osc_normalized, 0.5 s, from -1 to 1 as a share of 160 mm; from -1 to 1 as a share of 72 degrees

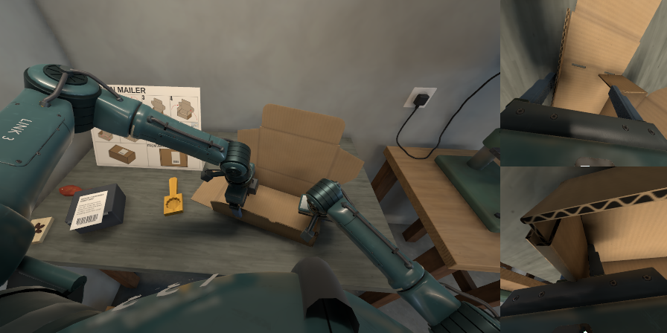R 484 -95 23, 35 -15 -92, 12 99 -11, 16. L 458 137 72, 22 0 -98, 97 -4 22, 97. Base. Head 15 46. Camera 104 22 588, 67 18 -72, 26 -96 0

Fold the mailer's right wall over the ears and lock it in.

[0.000, 0.000, 0.000, 0.000, 0.000, 0.000, 0.76, 0.058, 0.056, 0.130, 0.000, 0.031, -0.064, -1.00, 0.000, 0.000, 0.000, 0.000, 0.000]
